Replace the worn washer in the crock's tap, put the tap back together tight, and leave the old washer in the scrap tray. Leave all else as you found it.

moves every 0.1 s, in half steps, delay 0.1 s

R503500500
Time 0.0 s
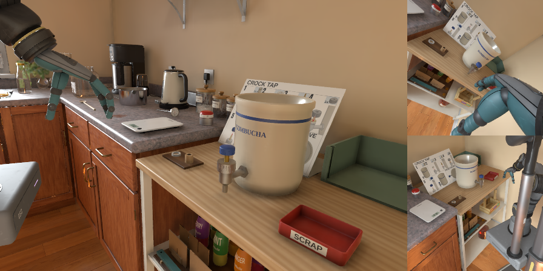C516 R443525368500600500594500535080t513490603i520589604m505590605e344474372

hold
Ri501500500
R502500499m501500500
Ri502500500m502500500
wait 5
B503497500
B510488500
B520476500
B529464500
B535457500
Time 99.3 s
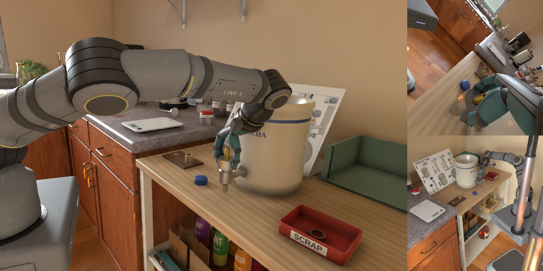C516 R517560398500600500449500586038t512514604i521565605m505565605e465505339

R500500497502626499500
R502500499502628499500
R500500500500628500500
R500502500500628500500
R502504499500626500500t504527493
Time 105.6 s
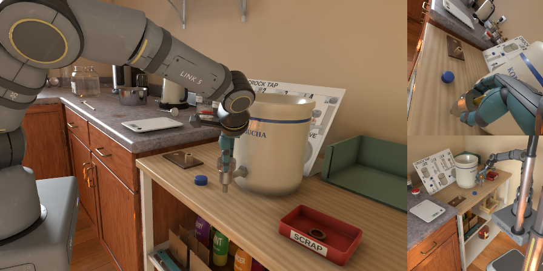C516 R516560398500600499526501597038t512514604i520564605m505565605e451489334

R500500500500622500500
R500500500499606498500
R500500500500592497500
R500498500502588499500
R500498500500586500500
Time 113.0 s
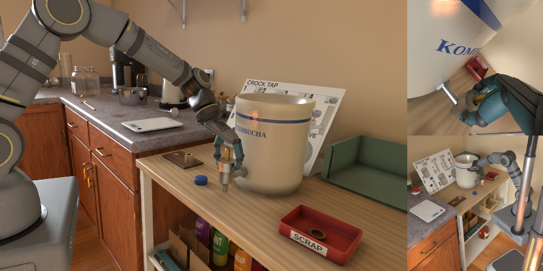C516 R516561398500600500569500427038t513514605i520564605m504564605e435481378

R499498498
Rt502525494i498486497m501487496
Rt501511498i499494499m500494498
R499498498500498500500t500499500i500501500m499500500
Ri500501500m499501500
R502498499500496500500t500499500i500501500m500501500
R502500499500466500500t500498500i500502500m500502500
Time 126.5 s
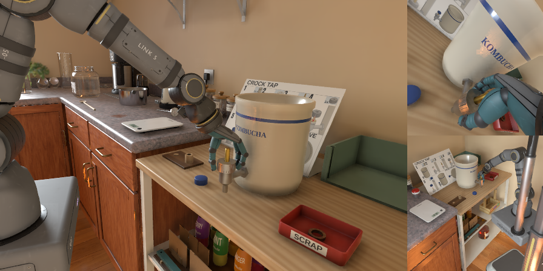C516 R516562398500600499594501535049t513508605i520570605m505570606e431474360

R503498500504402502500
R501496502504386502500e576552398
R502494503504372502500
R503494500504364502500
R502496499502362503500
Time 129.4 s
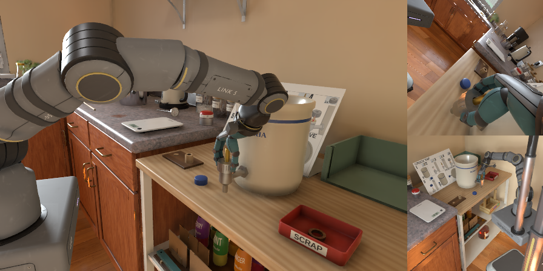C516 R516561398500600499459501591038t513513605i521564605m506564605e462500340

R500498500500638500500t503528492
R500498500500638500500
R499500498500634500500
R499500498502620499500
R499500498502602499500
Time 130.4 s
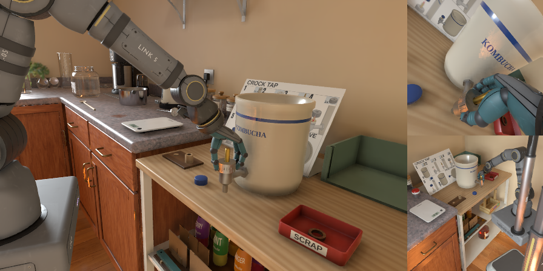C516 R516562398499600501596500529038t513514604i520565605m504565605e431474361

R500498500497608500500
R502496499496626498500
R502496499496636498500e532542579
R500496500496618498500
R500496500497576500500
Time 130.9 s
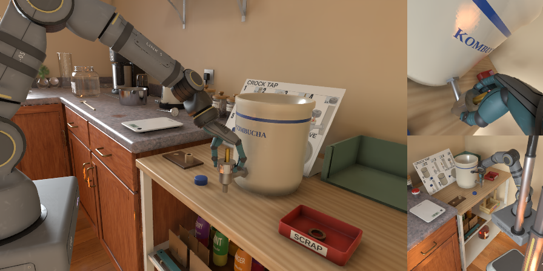C516 R516561398500600501588501452038t513514604i520565605m505564605e430478376

hold
hold
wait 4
R500494497
hold
hold
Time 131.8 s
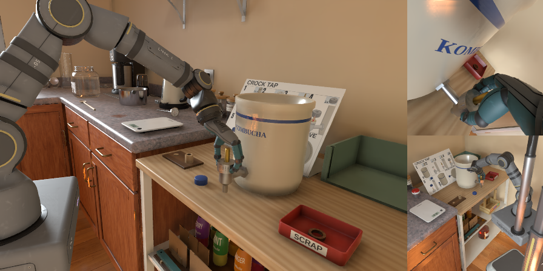C516 R516561398500600500567500426038t513514604i520565605m505565605e434482381

Rt501515497i499491499m500492498
R500494497499498498500t500502500i500499500m500499500
Rt500499500i500501500m500501500
R499496498500490500500t500499500i500502500m500502500
R500498497500460500500t500499500i500502500m500502500
R500500497501422502500t500499500i500503500m500503500
R500500497500394500500t500495500i500504500m500504500
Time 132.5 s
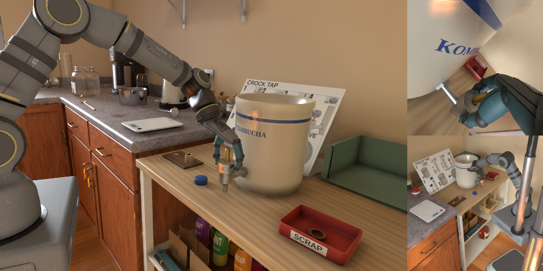C516 R516561398500600500572500431043t513511605i521567606m505567606e433481380

R499500498500384500500i500502500m500502500
R497500500500388500500t500498500m501501500
R499500498501396502500t500501500i499500500
R502500499501404502500
R503500498500410500500
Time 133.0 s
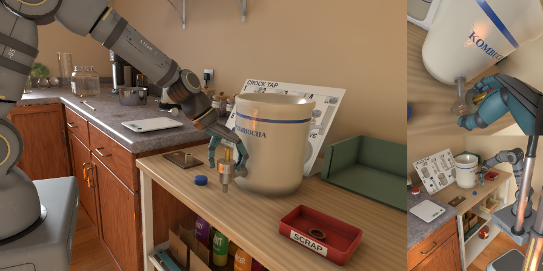C516 R516561398500600500600500502050t513507605i520570606m505570606e429474367

R503498498502414499500
R502496499502432499500
R503496500503458500500
hold
hold
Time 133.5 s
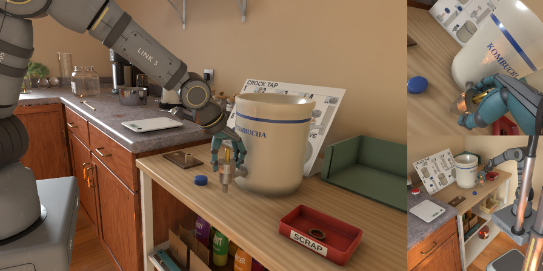C516 R516561398501600499584500554049t513508605i520570606m506570606e434475354

R500500500
Rm500499500
Rt500505500i500496500m500495500
R500500500500502500500
Ri500496500m500495500
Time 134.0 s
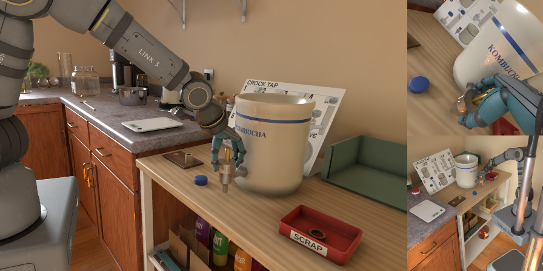C516 R516561398500600500583500556045t513510605i520568606m506567606e434475353

R500500500500502500500t500504500i500495500m500500499
R500500500500502500500t500506499i500497499m500496498
Rt501517497i500493499m500491498
R499500498500520500500t502526494i499488498m499486497
R499500498500544500500t503526493i499487498
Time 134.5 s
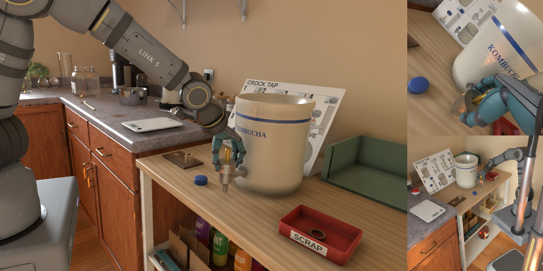C516 R516561398500600500584500555040t512513604i520566605m506566605e434475354

R500500500500566500500t503527493i498485498m499484496
R500500500500580500500
R500500500500592500500t505526493i498485497
R502498496500602500500i498486497
R502498496499586498500
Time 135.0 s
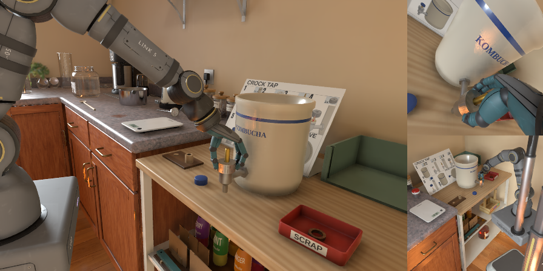C516 R516561398499600500600501507038t508515604i521565605m505566605e429474365

R502498496498556497500t510526493m500483495
hold
Rt514527493
R501498494500504500500
Rt515526493m498484495
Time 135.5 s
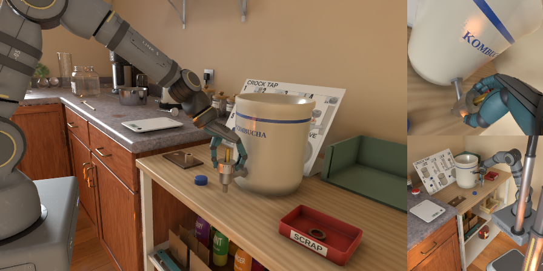C516 R516561399501600500597499477037t506515604i522564605m506566605e428476372

Rt507513498i498494499m499492498
R501498494500502500500t499500500i500501500m501500500
Rt499499500m501501500
R501498494500500500500t500499500i500501500m500502500
Rt500499500i500502500m500502500
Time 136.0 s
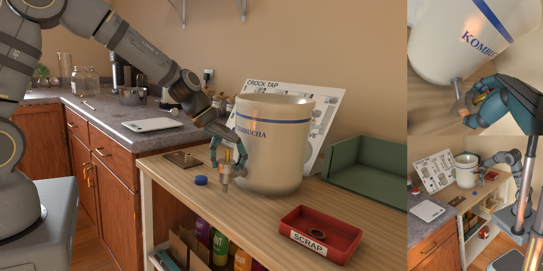C516 R516561398501600500597499477041t505513604i522566605m507567606e428476372

R500498497500498500500t500497500i500503500m500503500
R500484500t503494500i499505500m499504500
R500462500t505496500i498503500m499501500
R500434500t505498500i498501500
R502414499t504501500
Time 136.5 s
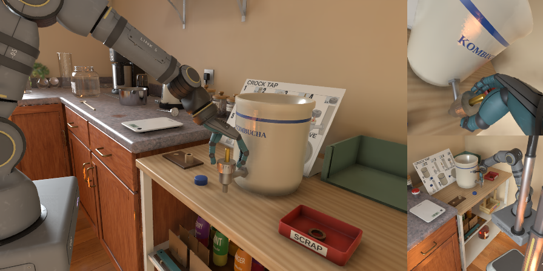C516 R516557398501600500597499478050t509508604i521571605m506571606e427475371

R491412512
R477424533
R456456558500498503500
R442494576
R442540576
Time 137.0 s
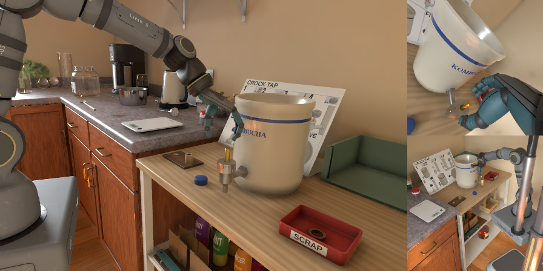C516 R511543404500600500598500478049t512509604i520570605m506570606e422472366

R449578566500498500500
R463604548
R474616532
R483608520
R490590513
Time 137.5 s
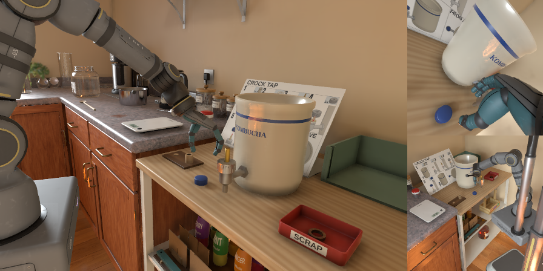C516 R502560416500600499598500479049t512509604i520570605m506570606e423474373

R495566506
R498544501
R500526500
hold
hold
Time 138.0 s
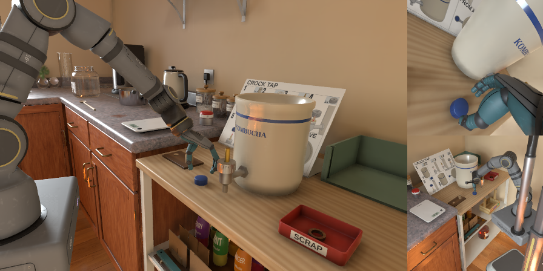C516 R501572417500600500598500479049t512509604i520570605m506570606e426478380

R500500497
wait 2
R500510500
R500526500
R500540500
R502544499
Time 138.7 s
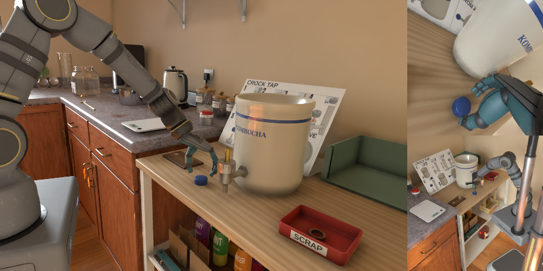C516 R501575417500600500598500479049t512509604i520570605m506570606e427479381

R502534499
R502520499
hold
hold
hold
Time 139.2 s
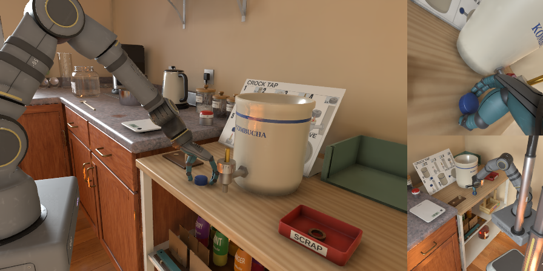C516 R501581417500600500598500479049t512509604i520570605m506570606e428481385

hold
hold
R500502500
hold
hold
R502500499
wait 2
Rt501504501i500497500m500496500
Rt501505500i500495500m500495500
Rt501505500i500495500m500495500
Rt500504500i500495500m500494500
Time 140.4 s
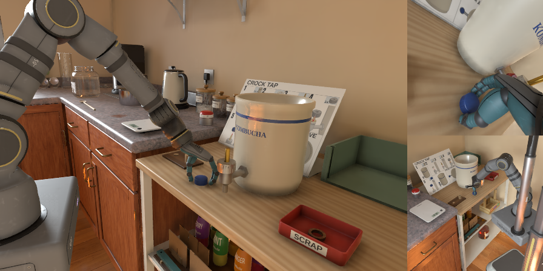C516 R501581417500600500598500479043t512511605i520568605m506567606e428482385

Rt500504500i500495500m500494500
Rt500504500i500495500m500494500
Rt500504500i500495500m500494500
Rt500501500i500499500m500499500
Rt500508498i500497499m500496498
Rt501516496i499494498m499493497
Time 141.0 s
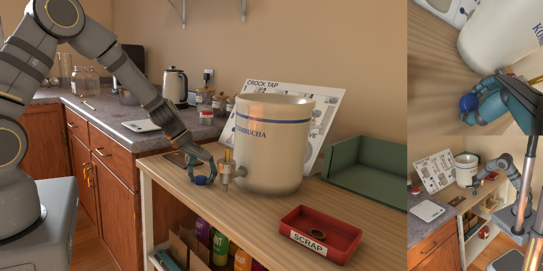C516 R501581417500600500598500479033t513515605i520561606m506560606e428482385

R502496499t502520495i499491498m499491496
R502482499
R502466499i499490498m500490497
R500448497500498500500
R502434496500494500500t501519496
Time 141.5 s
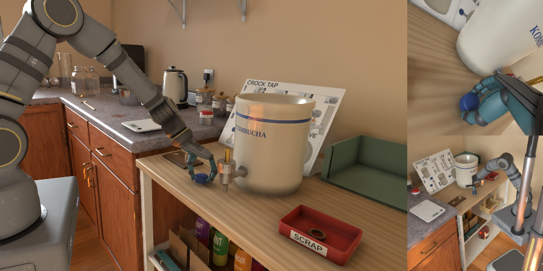C516 R501579417500600500598500479030t513517604i520561605m505559605e428481384

R507414492500490500500
R510398487500488500500
R516386481500484500500
R521384472500482500500
R531392459500476500500
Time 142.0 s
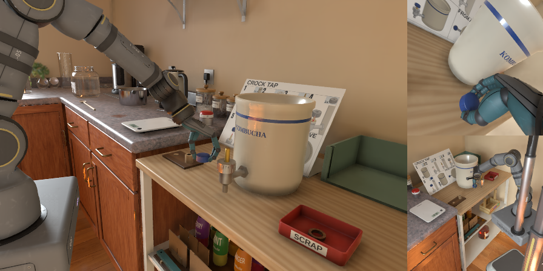C516 R502561416501600500599499486030t513517604i520560605m505559605e424475373

R542408446500472500500
R554440432498466501500
R557470427498462501500
R553498435500462500500
R541512449500466500500
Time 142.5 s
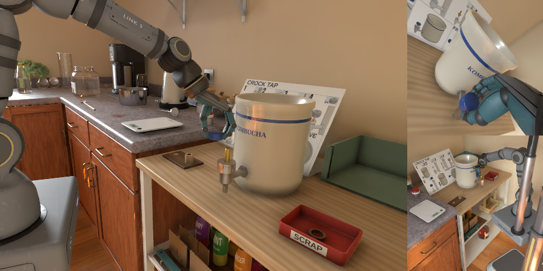C516 R511544405500600500600500507030t513517604i520560605m505559605e421471363

R524512469500478500500
hold
hold
hold
R502502499
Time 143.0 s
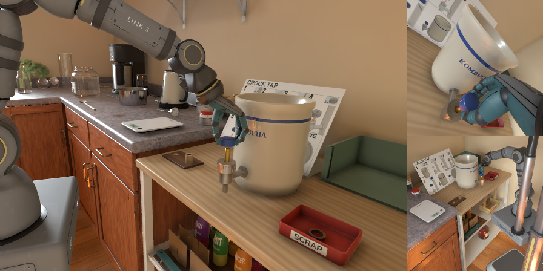C516 R516545398500600500597500522030t513517604i520560605m505559605e423472362

R502506496t502529490i498486496m499487495
R502512496t503537484i498481494m499482493
R502516496t504538484
R500516497t504538483i498479493m500480492
R502516499
R502514499
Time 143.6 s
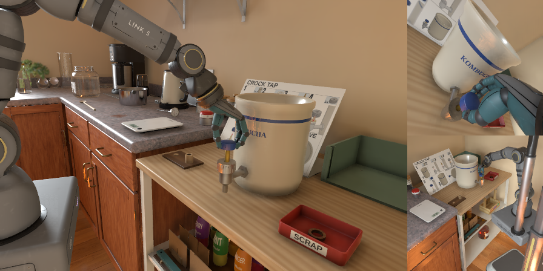C516 R516548398500600500597500522029t512518604i521560605m505559605e424472362

hold
hold
hold
Rt507538483
hold
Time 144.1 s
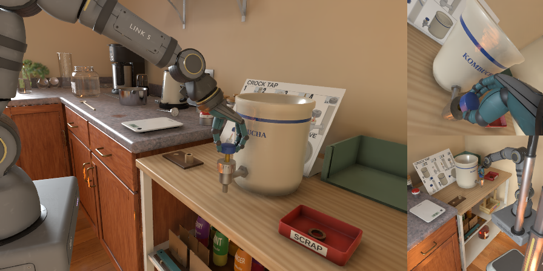C516 R517549398500600500597500522028t511518604i522560605m506560605e425472362

hold
R502504499
R502510499
R500516500
R500518500
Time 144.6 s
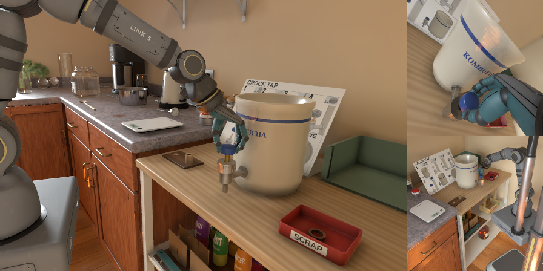C516 R517550398500600500597500522029t512518604i522560605m506559605e425472363

R500520500
R500524500t507538482i496479493
R500524500
Rt505538483i496480494
hold
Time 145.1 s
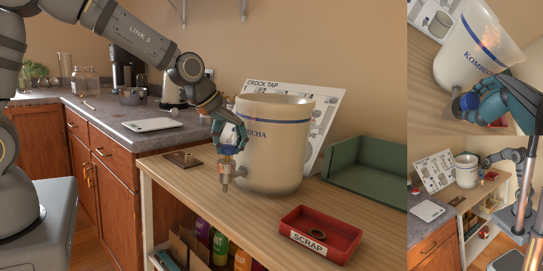C516 R517551398501600501597499522028t512518604i521560605m506559605e425472363

hold
R500512497
R500502497
R500498497
R500496497
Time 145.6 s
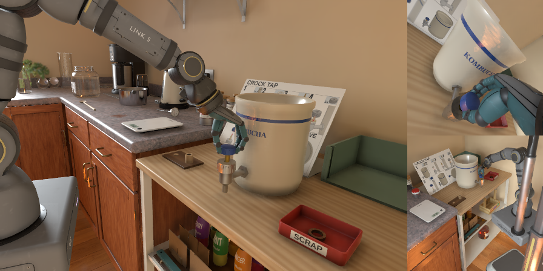C516 R517550398501600500597499522029t511518604i520560605m506559605e425472363

R500496497
hold
hold
R500498500
hold
hold
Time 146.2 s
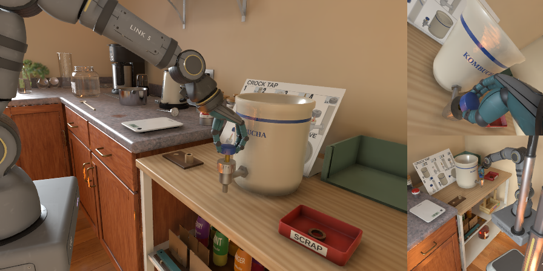C516 R517550398500600500597500522029t512518604i520560605m506559605e425472362

R502492499
R502484499
R502474499
R499472498
R500478500
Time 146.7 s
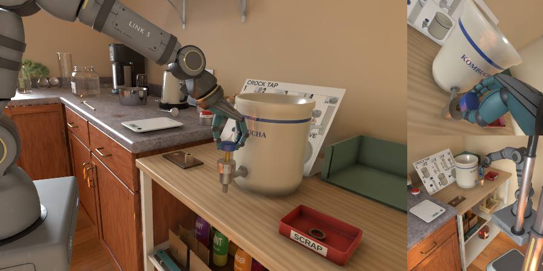C516 R517547398500600500597500522029t511518604i520560605m506559605e424472362

hold
R502496499
hold
hold
R502506499
R500514500500500497500
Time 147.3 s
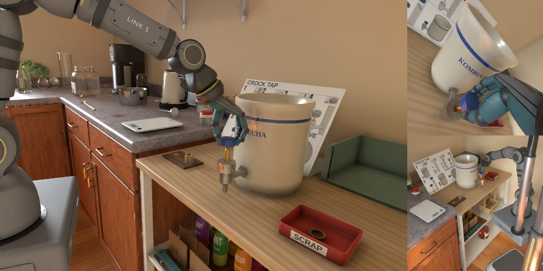C516 R516545398500600500597500522029t511518604i520560605m506559605e423472361

R500518500
R500518500
R502516499
R502516499
hold
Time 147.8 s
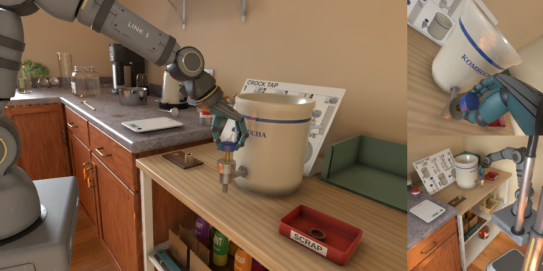C516 R516549398501600500597499522029t511518604i520560605m506559605e424472362

hold
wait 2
R500504500
R500510500
R502516499
R502520499
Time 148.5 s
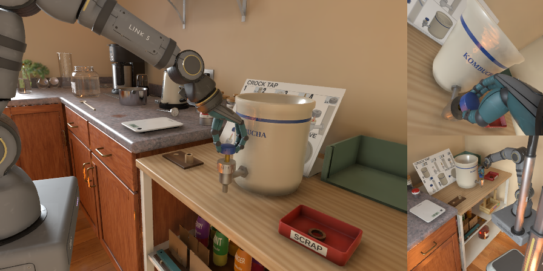C516 R516550398501600500597499522029t511518604i520560605m506559605e424472362

R500524497
R502528499
R502528499
hold
hold
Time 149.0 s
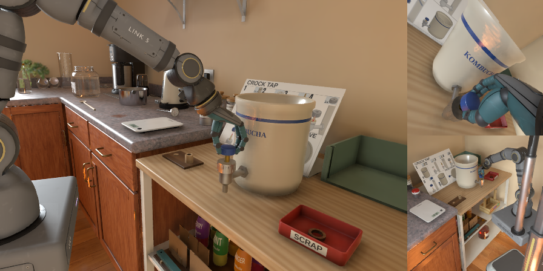C516 R517551398503600501597497522029t511518604i520560605m506559605e425472363

R499512498
R499502498
R499498498
R499494498
hold
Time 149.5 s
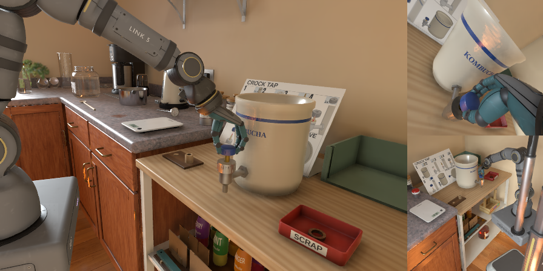C516 R517551398502600500597498522029t511518604i520560605m506559605e425472362

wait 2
Rt502521494i499489497m499489496
R500500497500498500500t500499500i500499500m500499500
Ri500501500m500501500
R500500497500496500500t500499500i500501500m500501500
Rt500499500i499502500m500502500
R500498500t500498500i499502500m500502500
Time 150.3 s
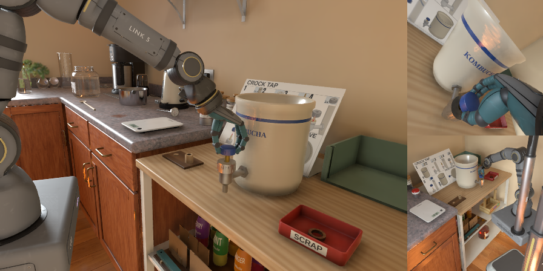C516 R517551398502600500597498523033t512516604i520562605m506562606e424472362

R500484500t500493500i499508500m500508500
R499464498t501489500i500513500m500512500
R490438490t501486500i500516500m500515499
R477420480t501488500i500512499m500512499
R457420467i500505499
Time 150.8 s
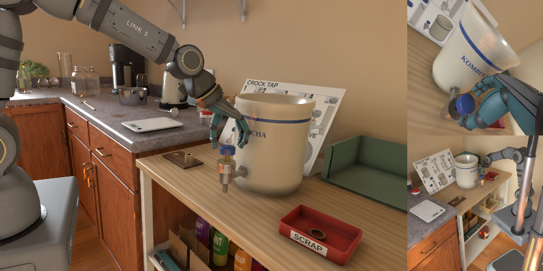C516 R516546397502600500597498524057t512505604i520576606m506574606e423471361

R444432459
R444452459
R457468467
R474484479
hold
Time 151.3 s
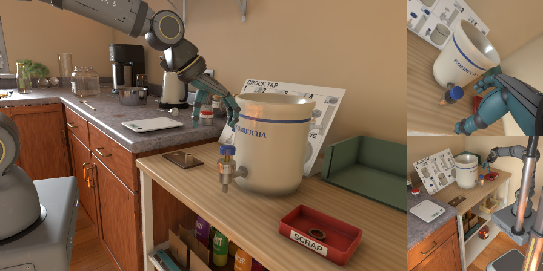C516 R506532390502600500597498524070t513498604i520581605m506581605e410469352

hold
hold
hold
hold
hold
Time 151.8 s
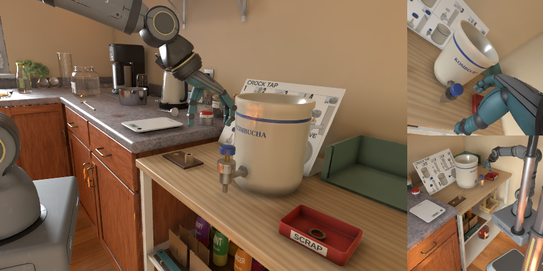C516 R504532389502600500597498524070t513498604i520581605m506581605e408469351

hold
hold
hold
hold
hold
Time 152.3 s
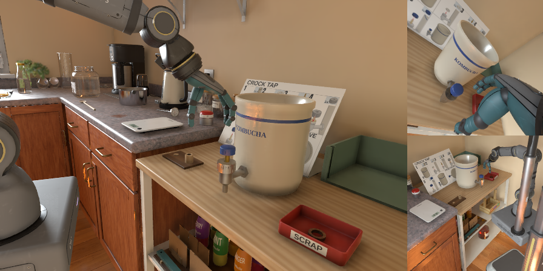C516 R505532389502600500597499524070t513498604i520581605m506581605e408469351

done
